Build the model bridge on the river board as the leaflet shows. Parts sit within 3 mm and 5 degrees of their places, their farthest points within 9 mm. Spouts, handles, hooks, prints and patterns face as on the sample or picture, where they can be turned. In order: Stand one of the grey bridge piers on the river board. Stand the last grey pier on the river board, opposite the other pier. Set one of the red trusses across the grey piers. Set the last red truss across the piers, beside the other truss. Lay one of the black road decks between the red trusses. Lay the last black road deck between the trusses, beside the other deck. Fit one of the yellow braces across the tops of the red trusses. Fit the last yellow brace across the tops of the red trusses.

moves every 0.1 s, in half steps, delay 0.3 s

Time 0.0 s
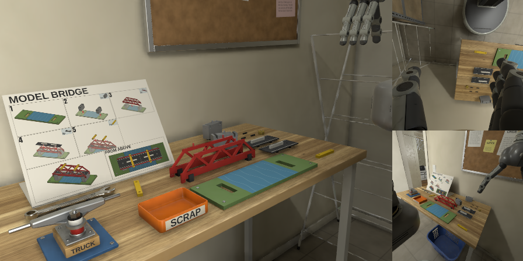C515 R636498515500600500425500434152t500408676i530590678m500590678r470590678e637398421

hold
R500504500
R500516500e500516500
R500530500e500532500
R500542500e500540500
R500550500e502542504
R500548500e502542502
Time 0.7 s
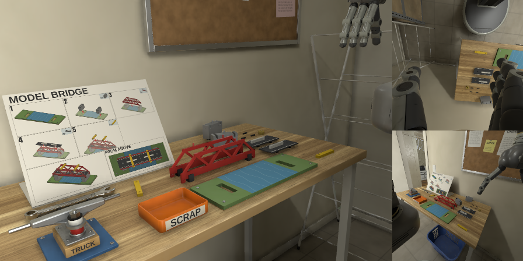C515 R636501515500600500425500434152t500408676i530590678m500590678r470590678e637400422

R500542500e500540500
R500538500e500540498
R500538498e498540498
R500540500e498540498
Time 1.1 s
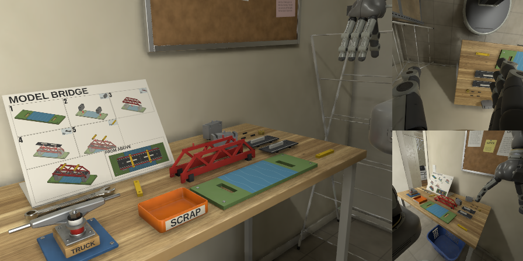C515 R636512515500600500425500434152t500408676i530590678m500590678r470590678e638409422

R500538500e500540500
R500540500e500540500
R500538500e500540498
R500528500e498540496
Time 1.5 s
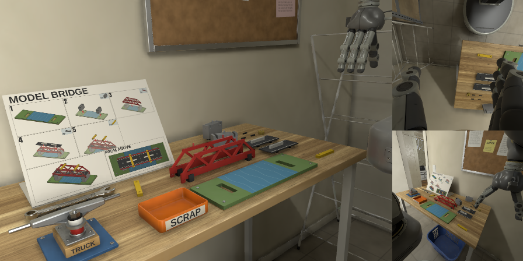C515 R636521515500600500425500434152t500408676i530590678m500590678r470590678e637418422

R500514500e498524496
hold
R500500500
hold
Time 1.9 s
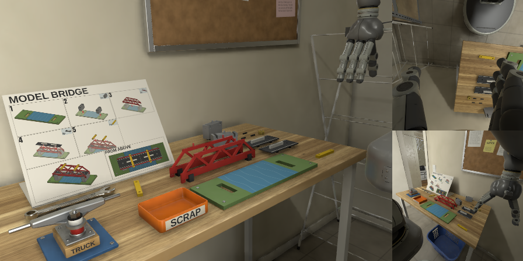C515 R636528515500600500425500434152t500408676i530590678m500590678r470590678e637427422

hold
R482504506500506500500t500501500i500499500m500499500r500499500
R461508512500512500500t500510500i500490500m500490500r500490500
R436514522498520502500t500512500i500488500m500488500r500488500
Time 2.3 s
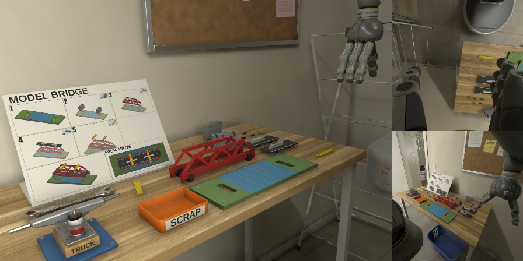C515 R636528515500600500425500434152t500408676i530590678m500590678r470590678e637427421

R416518528498528502500t500511499i500489499m500489499r500489499
R405522531498532502500t500508499i500490499m500490499r500490499
R401522532500532504500t500507500i500489500m500489500r500489500
R401522532500532504500t500507500i500488500m500488500r500488500
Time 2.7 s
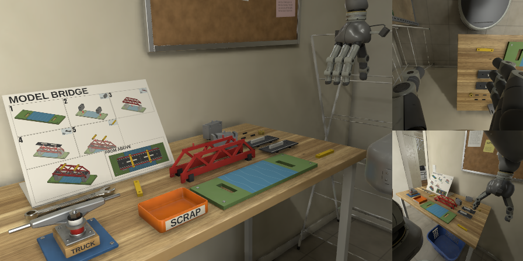C515 R625530519499600499417499444139t500417677i530580679m500580679r470580679e638429425

R401522534500532504500t500507500i500488500m500488500r500488500
R401522534500532504500t500507500i500488500m500488500r500488500
R401522532500532504500t500508499i500488500m500488500r500488500
R401522532500532504500t500508499i500488500m500488500r500488500e477530554
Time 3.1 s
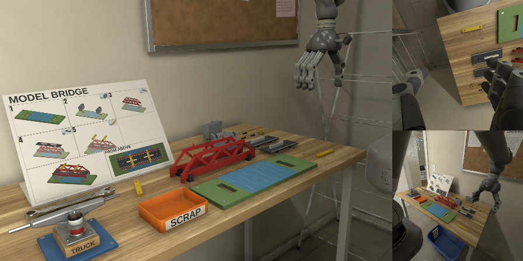C515 R603535525497600499406497466118t500426676i530567678m500567678r470567678e636433437

R403522531500532504500t500509499i500488500m500488500r500488500
R403522531500532504500t500510500i500488500m500488500r500488500
R401520532502532504500t500511500i500488500m500488500r500488500
R399520532503532506500t500511500i500488500m500488500r500488500
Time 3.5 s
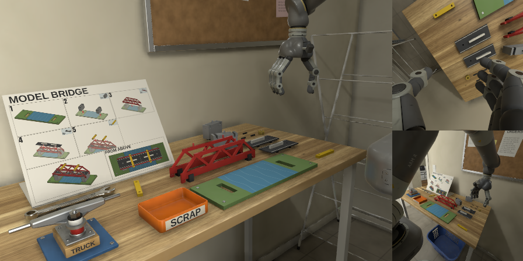C515 R581540533495600499401495491095t500434676i530552678m500552678r470552678e631439450

R401520534503532506500t500511500i500488500m500488500r500488500
R403522533502534504500t500512500i500495500m500495500r500495500
R401522534502532504500t500512500i500495500m500495500r500495500
R401522532504532504500t500512500i500497500m500497500r500497500
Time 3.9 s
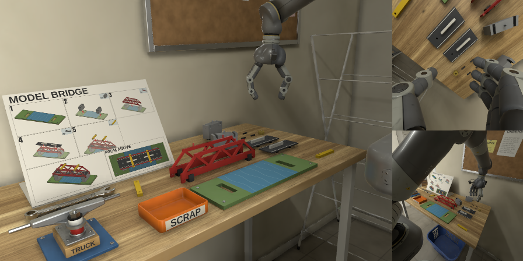C515 R559545539492600500402492515070t500445676i530539678m500539678r470539678e621446461

R403520533504532504500t500512500
R403520533504532504500t500502500
R403526533504532504500t500508498i500495499m500495499r500495499
R410534531502530504500t500501500i500499500m500499500r500499500
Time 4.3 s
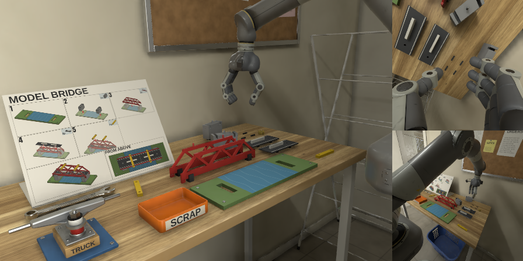C515 R537550546491600503409490540051t500458676i530532678m500532678r470532678e606456469

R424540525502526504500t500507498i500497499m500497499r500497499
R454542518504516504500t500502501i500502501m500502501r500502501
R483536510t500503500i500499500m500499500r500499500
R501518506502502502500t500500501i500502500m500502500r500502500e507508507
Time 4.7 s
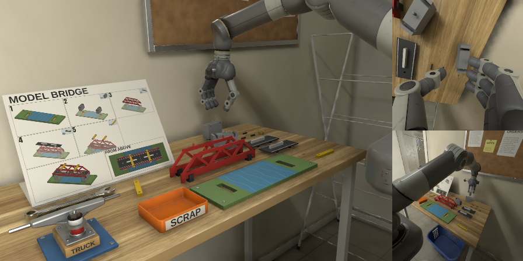C515 R516556553491599507421488560043t500464675i530530678m500530678r470530678e589471474

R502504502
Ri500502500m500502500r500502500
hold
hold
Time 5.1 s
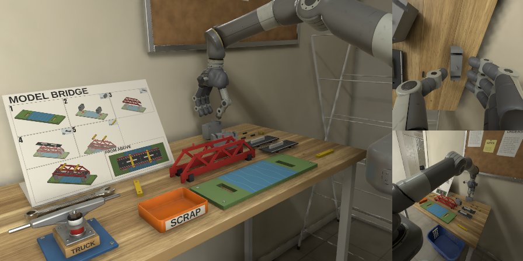C515 R512563554490599509424487564041t500466675i530530678m500530678r470530678e584478476

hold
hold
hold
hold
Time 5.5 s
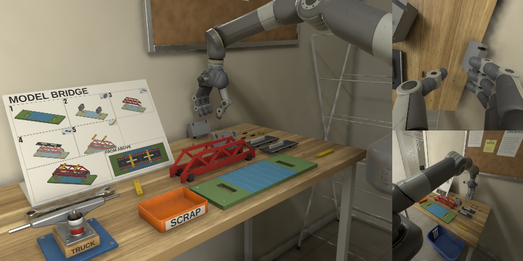C515 R512563554490599509424487564042t500466676i530531678m500531678r470531678e584477476

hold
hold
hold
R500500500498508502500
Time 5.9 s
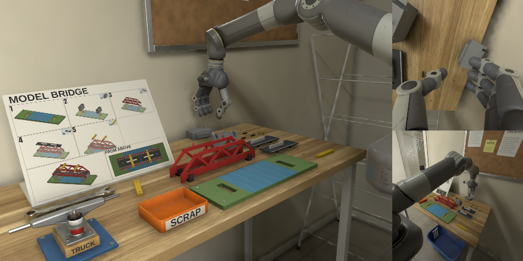C515 R512563554490599509424486564042t500466676i530531678m500531678r470531678e584477476

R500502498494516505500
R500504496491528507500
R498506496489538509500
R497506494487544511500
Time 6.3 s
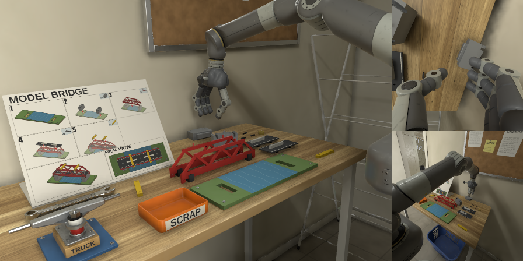C515 R512563554489599508427486567042t500466676i530531678m500531678r470531678e584477476

R497508494487546513500
R497506494489546515500
R498506496492546517500
R496506496494546517500
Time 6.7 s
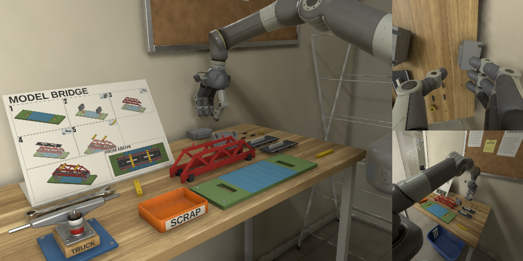C515 R511564553483599503451489586042t500466676i530531678m500531678r470531678e585478477

R496506496495546515500
R494506497495546515500
R494506497498546516500
R494508499500546516500e517472486
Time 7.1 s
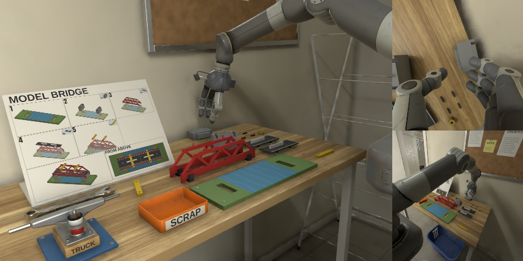C515 R510566552473596505486491599042t500466676i530531678m500531678r470531678e590474477

R494508499500548516500e511472485
R492506499501548514500e498470478
R490506497503546514500e485470471
R488508497503546514500e473474466
